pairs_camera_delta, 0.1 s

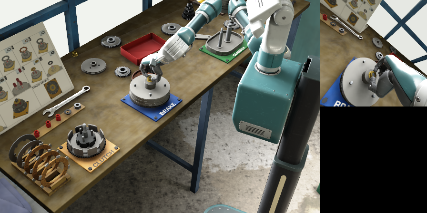R -38 -108 1748, -3 75 66, -76 -45 47, 6, tips 17 32 106, 18 62 108, 6 44 63, -10 42 56, -22 41 51. Base. Camera 2044, 3 -74 -67

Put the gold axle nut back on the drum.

position x=-1 y=+1 z=+0 rotation rx=-0.6 ry=+22.3 rz=+20.1 grip=-6 thumb thumb_x=+0 thumb_y=+10 thumb_z=-5 index index_x=+2 index_y=-11 index_z=-7 middle middle_x=+0 middle_y=+1 middle_z=-1 ring ring_x=+0 ring_y=+1 ring_z=-1 little little_x=+0 little_y=+0 little_z=+0 | base forward=+0 left=+0 turn_left=+0.0
